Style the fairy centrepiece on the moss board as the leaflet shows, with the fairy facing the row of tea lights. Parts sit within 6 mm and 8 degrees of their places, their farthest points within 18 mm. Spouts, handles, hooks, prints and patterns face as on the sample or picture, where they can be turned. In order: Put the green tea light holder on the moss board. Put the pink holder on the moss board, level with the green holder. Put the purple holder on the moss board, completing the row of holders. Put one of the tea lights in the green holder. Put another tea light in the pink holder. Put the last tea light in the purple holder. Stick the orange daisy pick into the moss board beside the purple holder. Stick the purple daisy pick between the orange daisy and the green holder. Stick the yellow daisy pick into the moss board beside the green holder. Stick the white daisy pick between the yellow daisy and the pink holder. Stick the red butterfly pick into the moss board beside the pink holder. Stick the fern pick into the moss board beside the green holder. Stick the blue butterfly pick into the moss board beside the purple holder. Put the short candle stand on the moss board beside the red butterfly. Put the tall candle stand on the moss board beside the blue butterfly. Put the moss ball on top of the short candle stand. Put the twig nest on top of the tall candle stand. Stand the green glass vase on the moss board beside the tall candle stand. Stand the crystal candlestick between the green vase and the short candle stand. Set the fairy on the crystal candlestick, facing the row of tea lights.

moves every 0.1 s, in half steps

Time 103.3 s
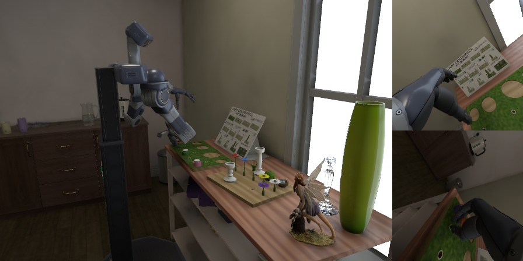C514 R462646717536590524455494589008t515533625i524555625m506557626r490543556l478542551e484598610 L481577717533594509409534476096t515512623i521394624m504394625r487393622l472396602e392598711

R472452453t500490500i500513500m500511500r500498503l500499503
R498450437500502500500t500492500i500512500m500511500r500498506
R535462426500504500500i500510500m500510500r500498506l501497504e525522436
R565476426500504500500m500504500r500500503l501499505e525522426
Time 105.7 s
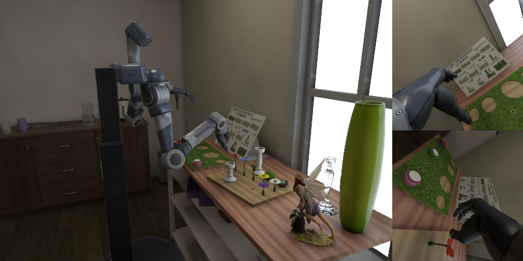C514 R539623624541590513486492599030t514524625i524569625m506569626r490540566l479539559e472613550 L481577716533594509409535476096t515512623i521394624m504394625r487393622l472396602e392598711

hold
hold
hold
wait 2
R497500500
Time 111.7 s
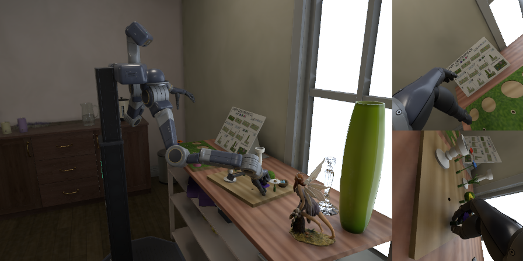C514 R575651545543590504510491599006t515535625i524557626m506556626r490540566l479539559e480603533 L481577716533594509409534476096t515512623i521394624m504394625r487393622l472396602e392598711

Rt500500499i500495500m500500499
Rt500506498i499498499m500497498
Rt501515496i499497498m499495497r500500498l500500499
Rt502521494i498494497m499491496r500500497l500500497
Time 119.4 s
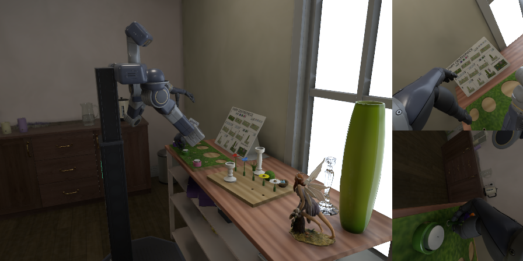C514 R474649704516589542410495544003t514537625i524556625m506554626r490543556l478542551e495598597 L481577717533594509409534476096t515512623i521394624m504394625r487393622l472396602e392598711

R500510497t502515495i498491496
R499510498t503517494i497490496m500493497
R499512498t503519493i497489495m500492496
R500512497
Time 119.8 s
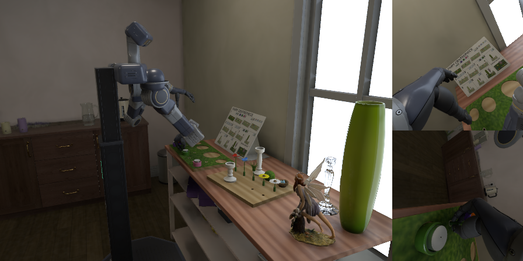C514 R474650704516589542410495544003t514537625i523556625m506554626r490543556l478542551e495598598 L481577717533594509409535476096t515512623i521394624m504394625r487393622l472396602e392598711

R500512497
hold
hold
Rt504526489i497486494m499489494
R498504497t504528488i497485494m499488494
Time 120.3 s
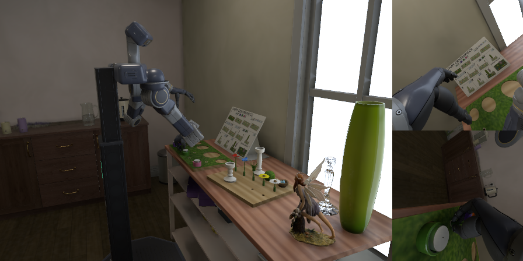C514 R474651704516589543410495544002t514537625i523555625m507553626r490543556l478542551e494599598 L481577717533594509409535476096t515512623i521394624m504394625r487393622l472396602e392598711

hold
R498508497
R498512497
R500516497
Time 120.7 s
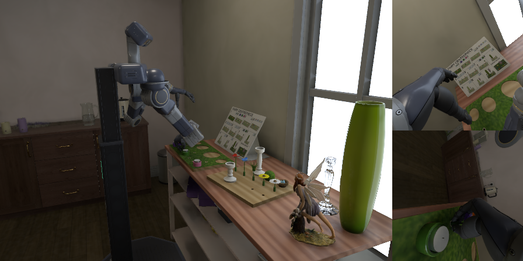C514 R473651704516589543410495544002t514537625i523555625m507553626r490543556l478542551e494599597 L481577716533594509409535476096t515512623i521394624m504394625r487393622l472396602e392598711

R500518497
Rt505529487
Rt504529486i498488495m498487492
hold
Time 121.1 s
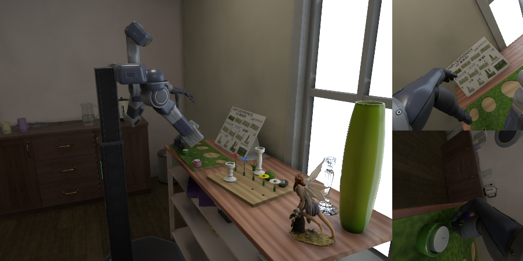C514 R473651704516589543410494544002t514537625i523555625m508553626r490543556l478542551e494599598 L481577716533594509409535476096t515512623i521394624m504394625r487393622l472396602e392598711

hold
hold
R499508496t503526489i498490496m496489493
R499500496t501511497i499496499m498496498
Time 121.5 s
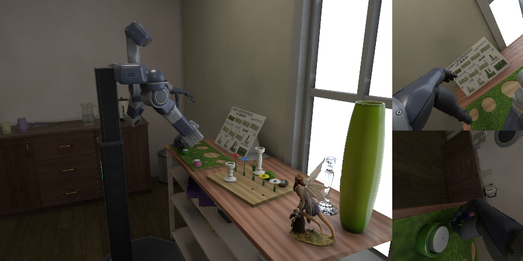C514 R473651705516589543410495544002t515537624i524554625m508553625r490543556l478542551e494599598 L481577717533594509409535476096t515512623i521394624m504394625r487393622l472396602e392598711

R496490488t500499500i500500499m501500500
R492482476t500498500i500501500m502502500
R487468460t500497500i500502499m501502499
R486456445t499496500i500504500m501501498
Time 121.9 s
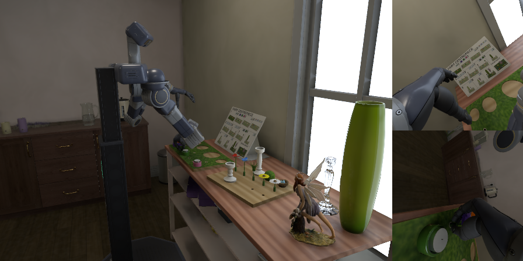C514 R472648700516589542410495544008t515534625i524556624m509558627r490543556l478542551e495600593 L481577717533594509409534476096t515512623i521394624m504394625r487393622l472396602e392598711

R498444431500502500500t500491500i500511501m500511498r500498504l500498502
R510438423500504500500t500491500i500511501m499514500r500499503l501498503e506514435
R526436425501508502500r500498507l501498506
R540436427501514504500i500504500m497504500r500500504l500500504
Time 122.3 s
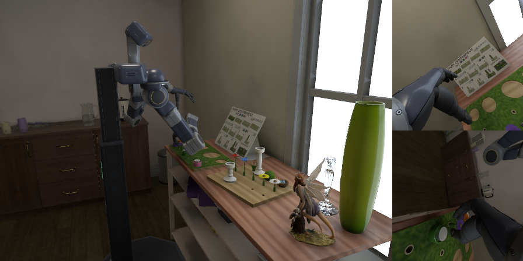C514 R475635685517589543412494547028t514525625i524567625m508569625r490542560l479540554e495604578 L481577717533594509409535476096t515512623i521394624m504394625r487393622l472396602e392598711

R550436430502518506500m498500500r500500504l500500503
R556436431502520506500r500500502l500500502
R556438431503522508500r500500502l501499502
R556438431503522508500l500500502
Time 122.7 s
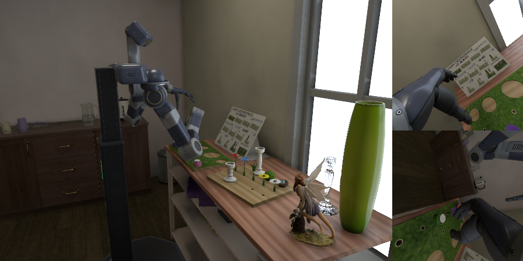C514 R486621670519589542420489559030t514524625i524569625m507569625r490541564l479539558e491608566 L481577717533594509409535476096t515512623i521394624m504394625r487393622l472396602e392598711

R557438432503522508500r500499502e493500458
R558438434502522506500l500500501
R557438432502522506500
R557438432505522506500
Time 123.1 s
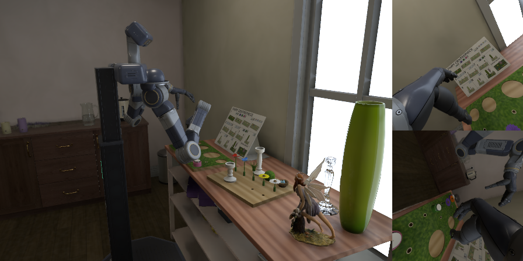C514 R499607655522588541432483571030t514524625i524569625m507569625r490540566l478539560e490607557 L481577717533594509409534476096t515512623i521394624m504394625r487393622l472396602e392598711

R557438432505522506500
R557438432503522508500
R557438432502522506500
R555438434502522506500
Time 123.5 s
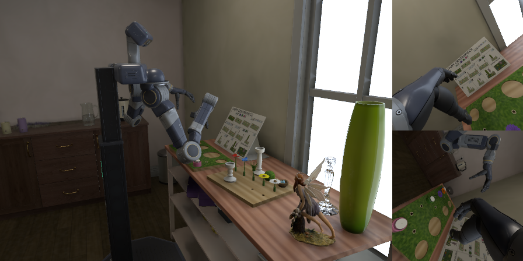C514 R512594641524588540446478581030t514524625i524569625m507569625r490540566l478539560e491605551 L481577717533594509409535476096t515512623i521394624m504394625r487393622l472396602e392598711

R555438434505522506500
R555440434505522506500e525470466
R555440434503520508500
R556438435505520506500
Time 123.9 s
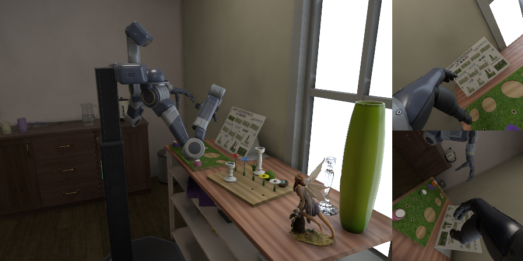C514 R525580626526588539461472588030t514524625i524569625m507569625r490540566l478539560e497599544 L481577716533594509409535476096t515512623i521394624m504394625r487393622l472396602e392598711

R556438435504522505500
R555438434502522506500
R554438435502520506500
R554440435504518505500
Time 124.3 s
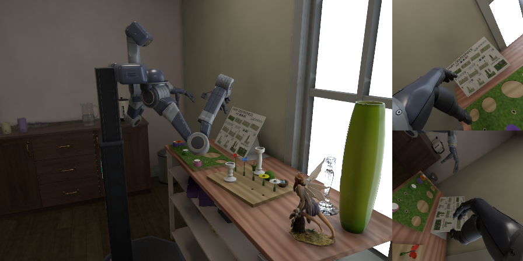C514 R538566612528589537477469592030t514524625i524569625m507569625r490540566l478539560e503591538 L481577716533594509409535476096t515512623i521394624m504394625r487393622l472396602e392598711

R547446442502512503500e521456472
R540456453501508502500e518458474
R531466464
R521476474
